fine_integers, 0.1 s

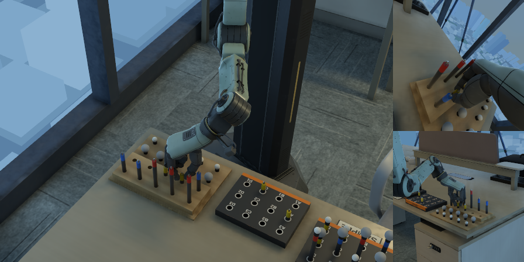R 499 252 55, 5 -4 -100, 79 -61 7, 1, tips 19 40 149, 22 68 151, 8 52 89, -13 48 79. Camera 1146 1079 1204, -47 -56 -68, -76 64 0
49878,25159,5502,27639,13602,444,83,1944,4032,14869,2188,6824,15088,782,5227,8935,-1331,4818,7943

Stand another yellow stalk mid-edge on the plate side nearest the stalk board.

49880,25165,5592,27642,13600,441,0,2044,4333,14769,2288,6324,14888,825,5245,8897,-1331,4818,7843
